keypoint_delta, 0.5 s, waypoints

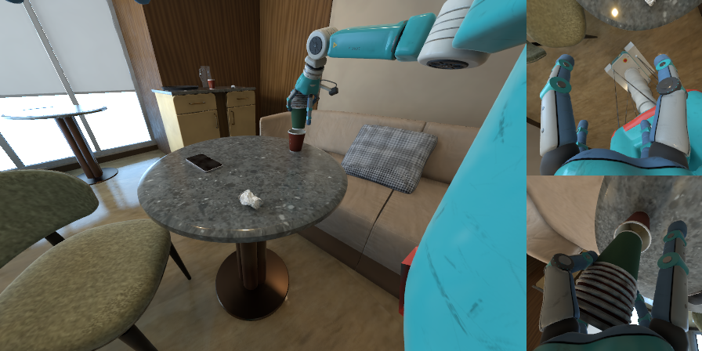R 140 105 711, -13 87 48, -96 2 -29, 62, tips 0 -39 123, 86 0 117, 0 37 123, -87 0 116. L -152 -63 144, 0 100 0, 70 0 72, 126, tips 0 73 123, 73 0 123, 0 -73 123, -73 0 123. Camera 278, 0 49 87, 100 0 0

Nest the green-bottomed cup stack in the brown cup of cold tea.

R497549500485500495512499504t500505499i500500500m500491498r501500501 L501500500
